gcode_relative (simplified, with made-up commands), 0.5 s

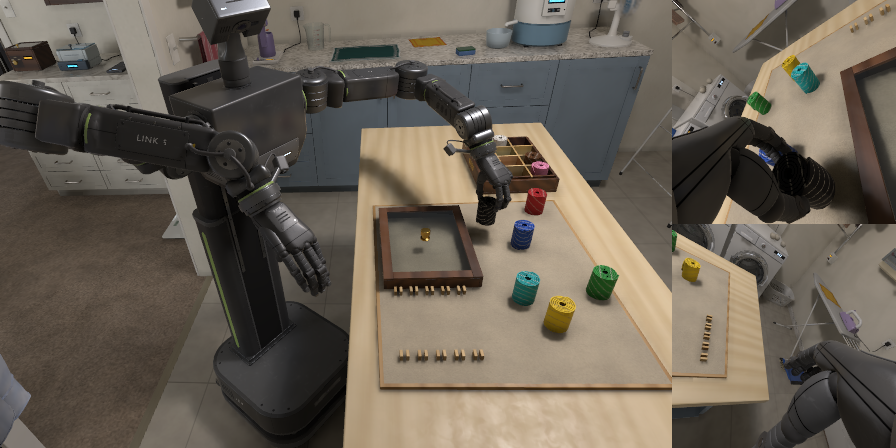R 503 -265 270, 0 0 -100, 100 0 0, 81, tips 13 -10 103, 18 89 104, 3 90 105, -11 90 102, -24 88 86. L 561 321 105, 0 0 -100, -95 31 0, 44, tips 13 -11 104, 20 -68 106, 6 -66 105, -8 -34 50, -17 -34 45. Base. Camera 903 -594 723, -56 58 -59, 75 66 -7

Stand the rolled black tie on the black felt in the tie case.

T2 G91 G1 X-15.2 Y111.8 Z26.3 A0.0 B-0.1 C7.7 S29.1
T2 M100 (ring) -0.9 -0.9 -1.2
T2 M100 (little) -0.4 -0.8 -1.1
